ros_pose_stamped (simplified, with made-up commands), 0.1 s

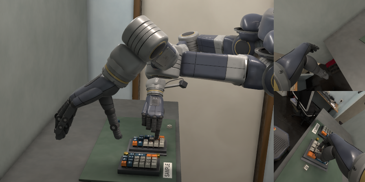R 408 -38 62, 1 0 -100, -2 100 0, 4, tips 15 32 125, 16 59 126, 6 44 72, -10 40 64, -21 40 58. L 523 481 287, 0 0 -100, -100 0 0, 96, tips 15 12 123, 21 -106 124, 4 -106 125, -13 -107 122, -28 -104 102. Base. Camera 344 1189 607, 11 -95 -30, -99 -12 2
right_pose: {position: {x: 0.4079, y: -0.0378, z: 0.0623}, orientation: {x: -0.009, y: 1.000, z: -0.002, w: 0.003}}
right_gripper: {position: 0.0044}
right_thumb: {thumb_x: 0.0149, thumb_y: 0.0319, thumb_z: 0.1246}
right_index: {index_x: 0.0157, index_y: 0.0587, index_z: 0.1255}
right_middle: {middle_x: 0.0064, middle_y: 0.0440, middle_z: 0.0721}
right_ring: {ring_x: -0.0096, ring_y: 0.0401, ring_z: 0.0643}
right_little: {little_x: -0.0209, little_y: 0.0397, little_z: 0.0582}
left_pose: {position: {x: 0.5225, y: 0.4811, z: 0.2872}, orientation: {x: 0.707, y: -0.707, z: -0.001, w: 0.001}}
left_gripper: {position: 0.0960}
left_thumb: {thumb_x: 0.0151, thumb_y: 0.0120, thumb_z: 0.1231}
left_index: {index_x: 0.0211, index_y: -0.1057, index_z: 0.1242}
left_middle: {middle_x: 0.0040, middle_y: -0.1062, middle_z: 0.1253}
left_ring: {ring_x: -0.0125, ring_y: -0.1069, ring_z: 0.1215}
left_little: {little_x: -0.0281, little_y: -0.1044, little_z: 0.1022}
base: {forward: 0.0000, left: 0.0000, turn_left: 0.000}

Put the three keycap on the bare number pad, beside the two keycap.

right_pose: {position: {x: 0.4080, y: -0.0375, z: 0.0588}, orientation: {x: -0.009, y: 1.000, z: -0.002, w: 0.002}}
right_gripper: {position: 0.0018}
right_thumb: {thumb_x: 0.0150, thumb_y: 0.0339, thumb_z: 0.1235}
right_index: {index_x: 0.0157, index_y: 0.0577, index_z: 0.1250}
right_middle: {middle_x: 0.0063, middle_y: 0.0438, middle_z: 0.0719}
right_ring: {ring_x: -0.0096, ring_y: 0.0402, ring_z: 0.0647}
right_little: {little_x: -0.0207, little_y: 0.0397, little_z: 0.0582}
base: {forward: -0.0001, left: 0.0000, turn_left: 0.000}
